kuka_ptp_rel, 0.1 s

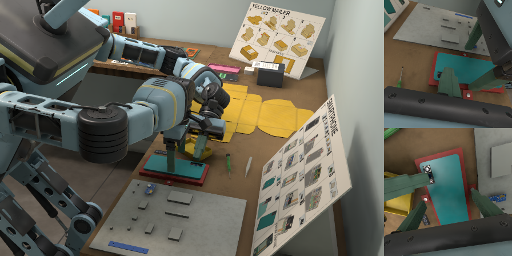R joints 122 13 -94 96 -90 86 -98, 477 -1 50, 0 0 -100, 0 -100 0, 96. L joints 99 38 -78 93 -62 50 -59, 530 35 46, -6 -83 -55, -100 7 0, 0. Torso joints 345. Base. Camera 728 -940 676, -19 86 -48, 97 24 4

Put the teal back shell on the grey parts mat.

R: PTP_REL {A1 -0.63, A2 -0.15, A3 -0.53, A4 -0.34, A5 -0.90, A6 -0.64, A7 -0.12}
R: GRIP(88.2)
L: PTP_REL {A1 -0.19, A2 -0.13, A3 -0.08, A4 -0.04, A5 -0.14, A6 -0.18, A7 -0.04}
